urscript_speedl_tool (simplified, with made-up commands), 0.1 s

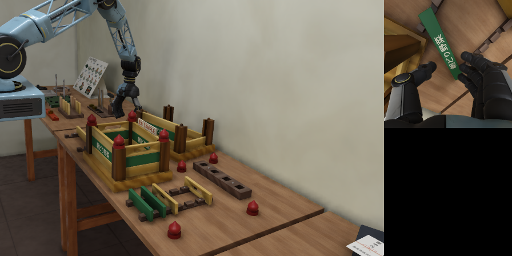R -314 526 1838, -6 100 -4, -94 -4 33, 54, tips 0 -40 176, 30 37 178, 0 37 178, -30 37 178. Base. Camera 648, 2 30 95, 100 -7 0

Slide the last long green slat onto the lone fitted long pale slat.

speedl(in_tool([0.002, 0.003, 0.075, 0.09, 0.06, -1.09]), a=5)
rq_move(165)
set_thumb([0.000, 0.000, 0.000])
set_index([0.000, 0.000, 0.000])
set_middle([0.000, 0.000, 0.000])
set_ring([0.000, 0.000, 0.000])
set_base([0.000, 0.000, 0.00])
